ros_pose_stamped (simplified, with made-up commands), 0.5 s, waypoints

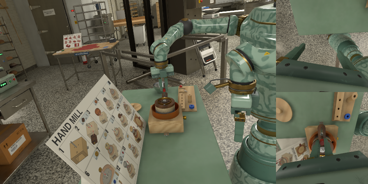R 520 -99 180, -1 0 -100, -100 -7 1, 15. L 334 331 219, 0 0 -100, -39 -92 0, 108. Base. Camera 582 825 598, 8 -91 -41, -99 -2 -14
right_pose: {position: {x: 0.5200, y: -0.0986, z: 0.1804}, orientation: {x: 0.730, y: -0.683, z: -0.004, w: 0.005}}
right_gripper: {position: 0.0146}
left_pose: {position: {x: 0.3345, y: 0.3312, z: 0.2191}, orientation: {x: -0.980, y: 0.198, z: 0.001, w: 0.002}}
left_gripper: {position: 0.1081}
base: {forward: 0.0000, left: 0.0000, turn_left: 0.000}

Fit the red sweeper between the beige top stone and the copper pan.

right_pose: {position: {x: 0.5200, y: -0.0994, z: 0.1500}, orientation: {x: 0.731, y: -0.683, z: -0.004, w: 0.004}}
right_gripper: {position: 0.0070}
left_pose: {position: {x: 0.3344, y: 0.3312, z: 0.2191}, orientation: {x: -0.980, y: 0.198, z: 0.001, w: 0.002}}
base: {forward: -0.0001, left: 0.0002, turn_left: 0.000}
